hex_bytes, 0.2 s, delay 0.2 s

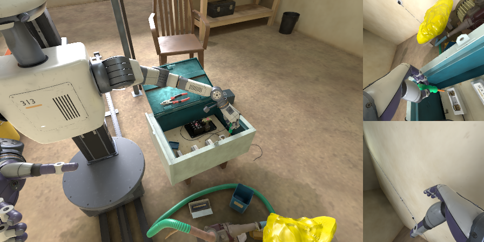R -217 277 127, 100 -1 -6, -7 -41 -91, 96, tips 15 -12 123, 21 106 124, 4 106 125, -13 107 122, -28 104 102. L 272 805 741, 22 97 11, -62 6 78, 9, tips 15 -33 125, 23 -55 124, 6 -60 126, -10 -43 56, -22 -41 51. Base. Camera 1200, -2 71 70, 100 2 0

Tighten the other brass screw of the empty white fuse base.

8008008008008008000008008008008008008008008008008008008008008008007F480F8038F0836BABFFF800800800800800800800800800800800800800800800800800800
